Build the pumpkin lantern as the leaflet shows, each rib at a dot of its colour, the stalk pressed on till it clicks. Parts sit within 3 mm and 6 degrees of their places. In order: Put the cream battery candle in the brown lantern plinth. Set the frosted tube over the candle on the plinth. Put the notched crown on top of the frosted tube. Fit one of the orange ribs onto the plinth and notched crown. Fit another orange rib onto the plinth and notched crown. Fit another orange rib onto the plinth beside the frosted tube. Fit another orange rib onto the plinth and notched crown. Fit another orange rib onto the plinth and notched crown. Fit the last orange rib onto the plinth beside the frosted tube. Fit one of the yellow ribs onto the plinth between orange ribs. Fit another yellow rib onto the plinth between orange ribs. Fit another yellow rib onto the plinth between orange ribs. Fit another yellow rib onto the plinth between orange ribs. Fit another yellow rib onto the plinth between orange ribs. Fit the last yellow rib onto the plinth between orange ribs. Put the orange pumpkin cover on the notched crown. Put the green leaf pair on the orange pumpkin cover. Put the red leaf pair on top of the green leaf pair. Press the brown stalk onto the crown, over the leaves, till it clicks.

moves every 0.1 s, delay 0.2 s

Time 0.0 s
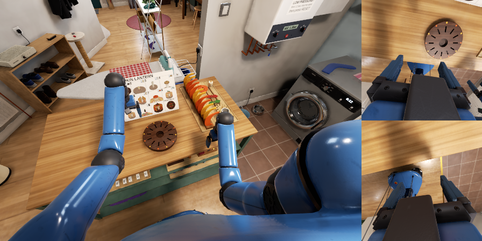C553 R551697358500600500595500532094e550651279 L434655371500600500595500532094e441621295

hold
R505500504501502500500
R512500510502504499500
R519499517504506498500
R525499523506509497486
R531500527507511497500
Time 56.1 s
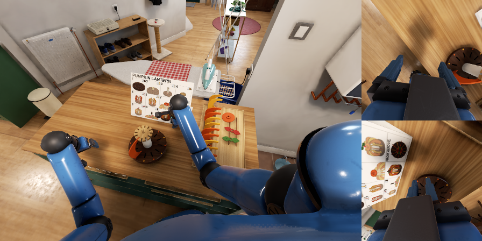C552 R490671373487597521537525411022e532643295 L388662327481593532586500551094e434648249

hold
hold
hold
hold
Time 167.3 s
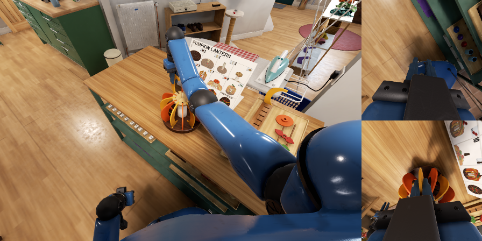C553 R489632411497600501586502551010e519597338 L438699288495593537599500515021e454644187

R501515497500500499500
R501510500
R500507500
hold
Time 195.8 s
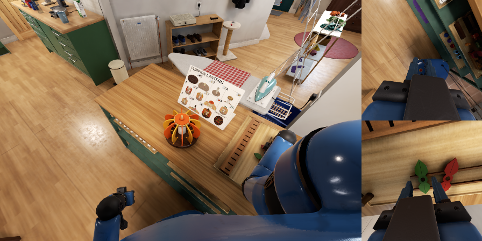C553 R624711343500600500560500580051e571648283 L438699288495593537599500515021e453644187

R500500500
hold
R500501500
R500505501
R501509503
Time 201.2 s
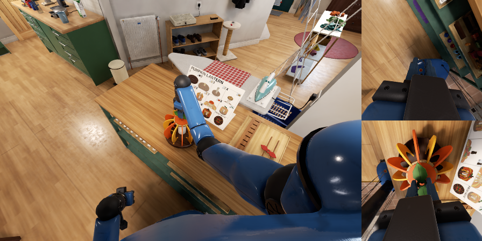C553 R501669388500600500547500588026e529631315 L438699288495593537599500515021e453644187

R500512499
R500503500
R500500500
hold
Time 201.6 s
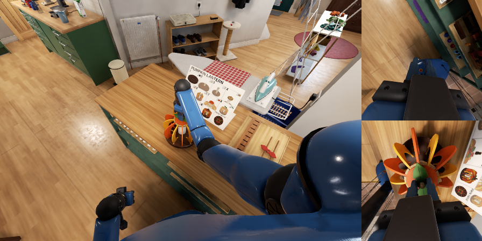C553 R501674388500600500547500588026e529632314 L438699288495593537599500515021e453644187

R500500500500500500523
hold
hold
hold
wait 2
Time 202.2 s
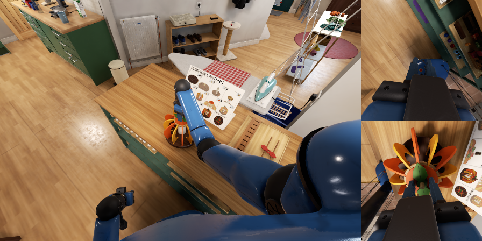C553 R501675388500600500547500588049e529632314 L438699288495593537599500515021e454644187

R500499499
R500496499
R500492500
R500487501
R502484500
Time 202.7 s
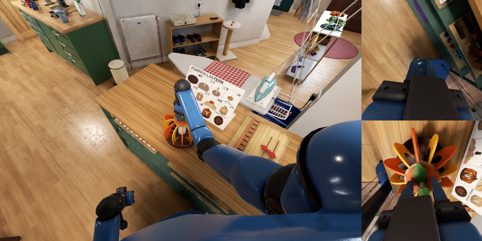C553 R501673388500600500547500588049e529632314 L438699288495593537599500515021e454644187

R510487499502500501500
R520494498504501501500
R531500495504503502500
R539503493504504502503
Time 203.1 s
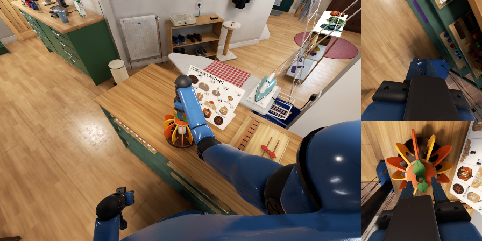C553 R504668387499600503548498588049e532634313 L438699288495593537599500515021e454644187

R546507491504504501500
R552510489502505501500
R556511487501505501500
R559513486500505500500
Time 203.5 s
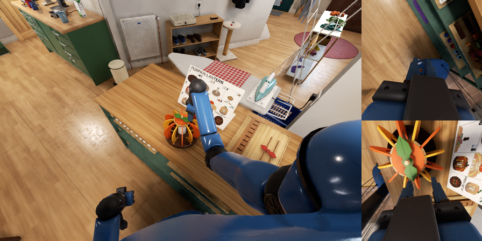C553 R522670385497600509553494585052e541641305 L438699288495593537599500515021e453644187

R560514484499506500500
R561515483499507500500
R561515483498507499500
R561516483498507499500
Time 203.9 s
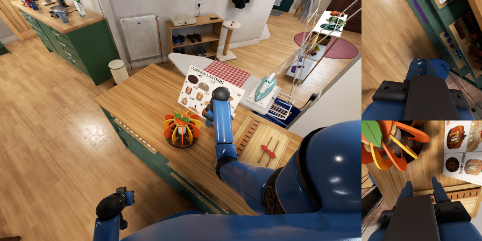C553 R549676379496600509560495580052e551645297 L438699288495593537599500515021e454644187

R561517483498506499500
R561517483498506499500
R560518482497507499500
R560519482497507499500
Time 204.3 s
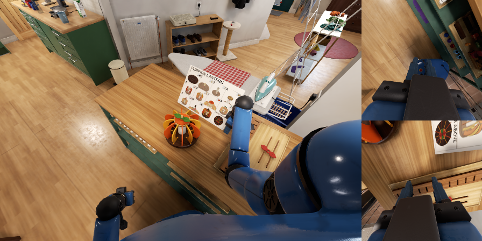C553 R577683372497600507568497573052e559646293 L438699288495593537599500515021e454644187

R560519483498506499500
R560519483498506499500
R558520484498506499500
R554520485499505499500
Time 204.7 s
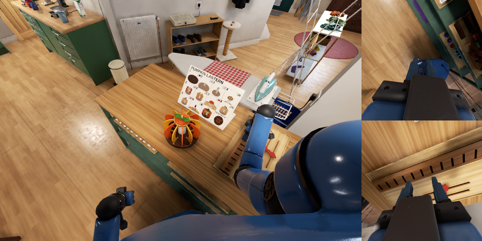C553 R603692364498600503575499566052e568645293 L438699288495593537599500515021e454644187

R549519486499505498500
R543519487499504498500
R535518490499503499500
R526517493499502499500
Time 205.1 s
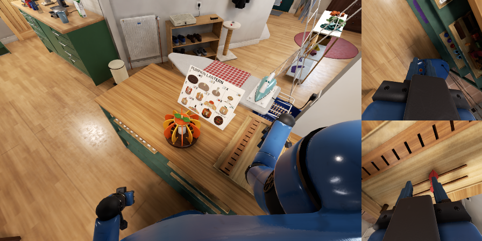C553 R627701358499600501580500560052e578641295 L438699288495593537599500515021e453644187

R514516497
R504514500
R500510500
R500506500
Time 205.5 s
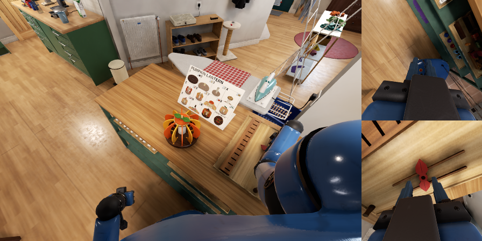C553 R636709355500600500581500558052e583638297 L438699288495593537599500515021e453644187

hold
hold
hold
hold
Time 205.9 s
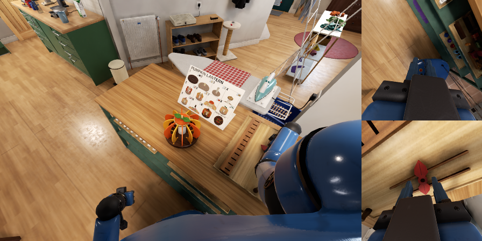C553 R636711355500600500581500558052e583638297 L438699288495593537599500515021e453644187

R500505501
R500510502
R500509501
R501506501500501500460
R500503500500501500460
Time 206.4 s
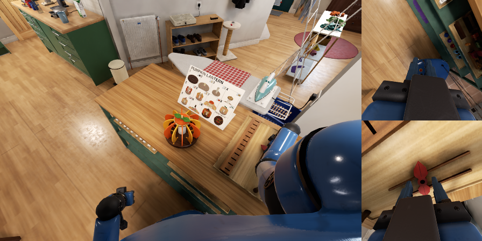C553 R636714356500600500581500558052e584637298 L438699288495593537599500515021e454644187

R500500500500500500460
hold
R500501500500500500461
hold
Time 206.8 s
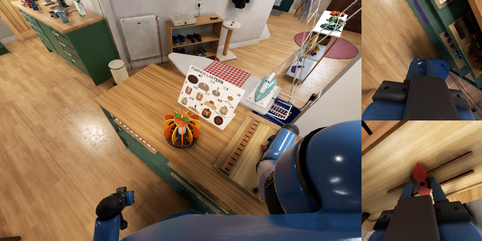C552 R636715356500600500582500558032e584637299 L438699288495593537599500515021e454644187

R500500500
R500497500
R500493500
R500487500
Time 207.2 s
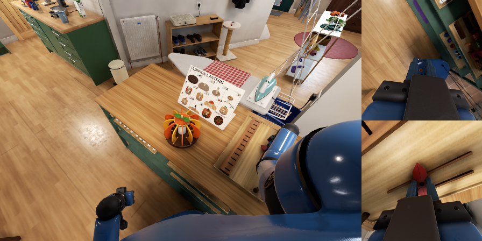C553 R636714356500600500582500558026e584637298 L438699288495593537599500515021e453644187

R498482500
R489479503500502500500
R478479507501504500500
R467478510501507500500
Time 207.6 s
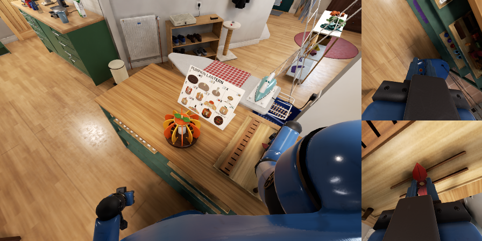C553 R634707357500600500582500557026e582639297 L438699288494593537599500515021e453644187

R459477513501509501500
R452477516501510501500
R447478517501512501500
R443478518501513502500
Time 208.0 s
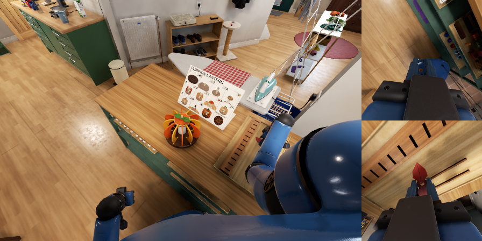C553 R617697362500600502589499546026e572643294 L438699288494593537599500515021e453644187

R441478518502514502500
R440479519502515502500
R439480519502515503500
R439481519502516503500
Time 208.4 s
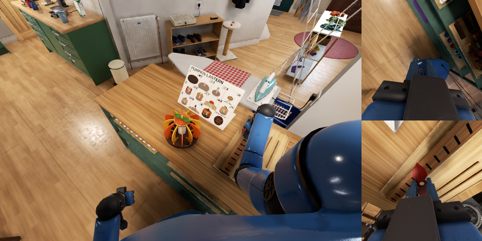C553 R591687369499600505597500526026e563646294 L438699288494593537599500515021e453644187

R439481519502516503500
R439482519502516503500
R438482519501516503500
R438483519501516503500
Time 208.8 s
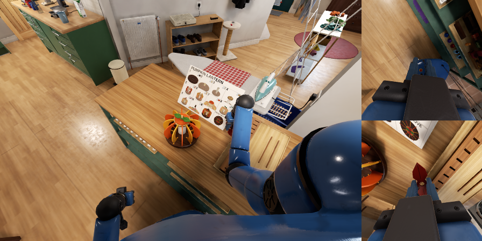C553 R564679377497600508600503502026e555645296 L438699288494593537599500515021e453644187

R438484518501516502500
R438484516500515502500
R439484516500514502500
R442486514500513502500
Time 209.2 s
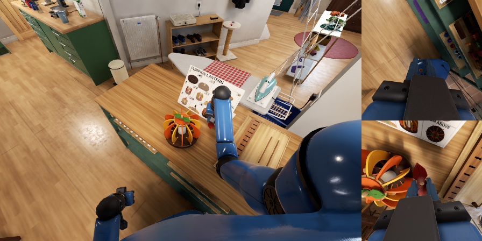C553 R537672384497599510597505478026e546642303 L438699288494593537599500515021e453644187

R445488512499512502500
R451491509497511501500
R457494506495509499500
R467498502494507498500
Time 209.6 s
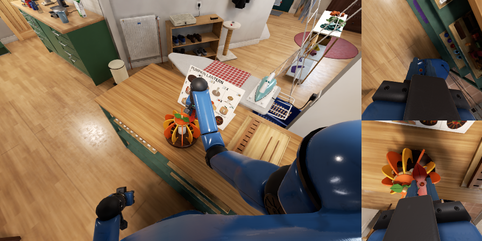C553 R512667388497600508591506460026e535636312 L438699288494593537599500515021e454644187

R476501499494505498500
R487503499496503499500
R496504499
R501504499
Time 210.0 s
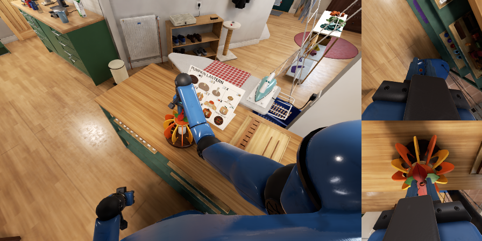C553 R501667389501600500588499452026e528630317 L438699288495593537599500515021e454644187

R501504500
hold
R500500500
hold
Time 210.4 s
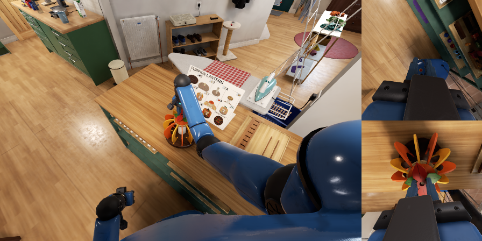C552 R501669389500600500588500452026e528630317 L438699288494593537599500515021e453644187

hold
R501499498
R501498497501500500500
R500500498
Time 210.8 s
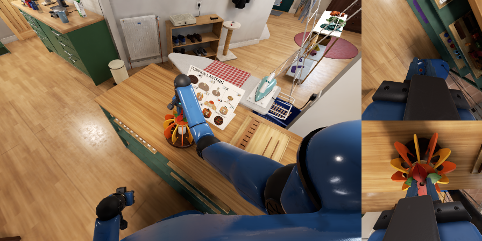C553 R501669388500600500588500452026e529631316 L438699288495593537599500515021e454644187

R500504499
R500510500
R500514500
R500510500
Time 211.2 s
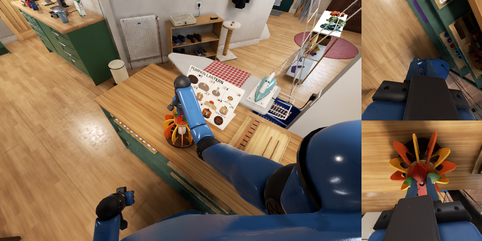C552 R501671388500600501588500452026e529632315 L438699288495593537599500515021e454644187

hold
hold
hold
hold
R500500499500500500523
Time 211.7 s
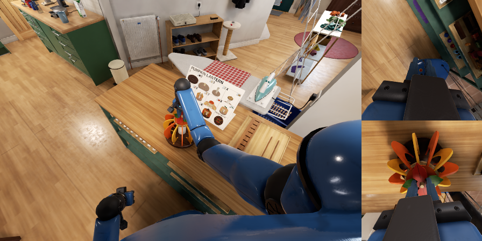C552 R501673388500600501588500452026e529632315 L438699288495593537599500515021e454644187

hold
hold
hold
hold
hold
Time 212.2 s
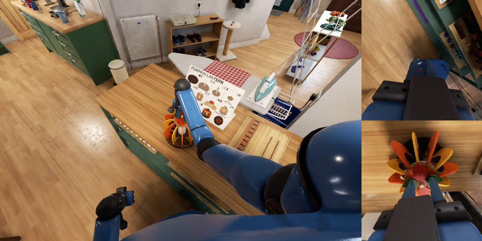C553 R501673388500600501588500452049e529632314 L438699288495593537599500515021e454644187

R500499500
R500496500
R500492500
R500489500
R502487500501500500500
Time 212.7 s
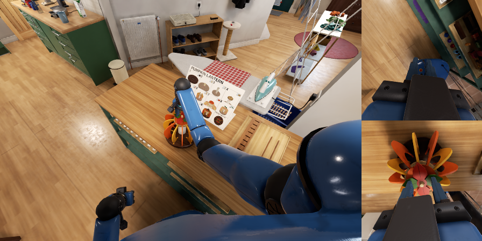C553 R501672388500600501588500452049e529632315 L438699288495593537599500515021e454644187

R509488495504501502500
R518492489508501504500
R529498480509501505500
R537504473508501505500
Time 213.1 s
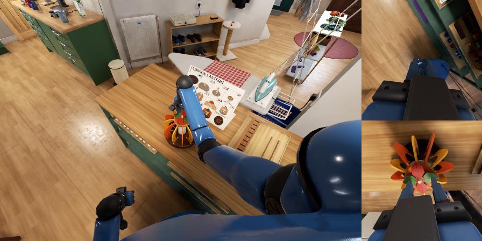C553 R506667385497600507587506451049e532636310 L438699287495593537599500515021e454644186

R543509467506502503500
R547513462503502502500
R548517460501503501500
R548519460499503501500
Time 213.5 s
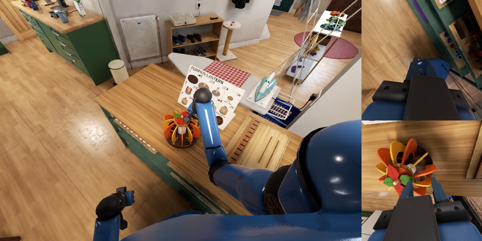C552 R524670372491598517585516450049e543647292 L438699288495593537599500515021e453644187

R548519459497503500500
R548520458496503500500
R548521457495503500500
R548521457494503499500
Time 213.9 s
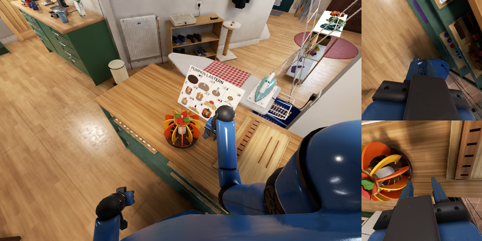C553 R546678354491599514583516446049e550652272 L438699288495593537599500515021e454644187

R547521457494502498500
R547521456493502499500
R547520455493503499500
R546520455493503499500
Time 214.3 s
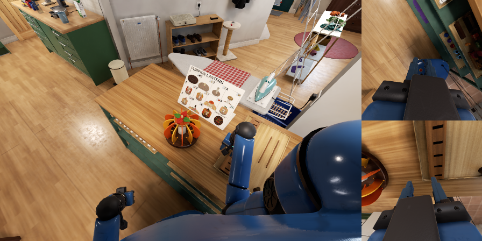C552 R567687335492599506581510442049e549653259 L438699288495593537599500515021e453644187

R545520454493502499500
R544519454492502500500
R541517454492502500500
R536515456493502501500
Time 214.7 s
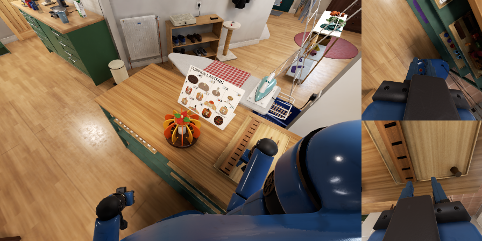C552 R587696316491600497578505438049e546653255 L438699288495593537599500515021e454644187

R529512462493501502500
R522509470494501501500
R512508483
R504507494498500500500
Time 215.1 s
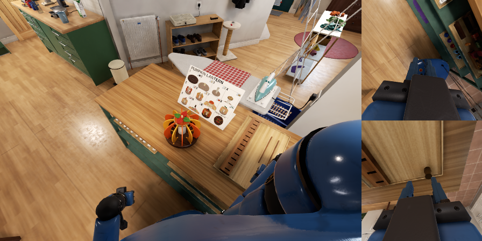C552 R600701299489599488577501436049e545653256 L438699288495593537599500515021e453644187

R501505499
R501503500
hold
R500500500
